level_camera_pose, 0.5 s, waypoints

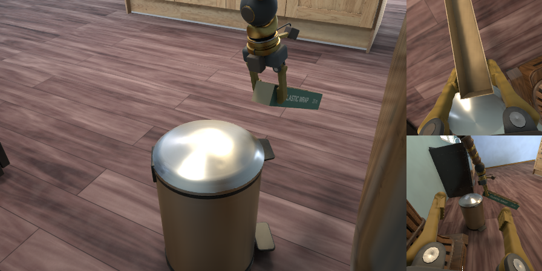R 522 197 435, -89 7 44, 43 41 81, 100. L 146 406 715, 21 97 10, 76 -9 -64, 47. Camera 848, -1 59 80, 100 2 0
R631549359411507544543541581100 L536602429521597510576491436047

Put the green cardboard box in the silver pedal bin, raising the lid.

L557625414498592540596513474045
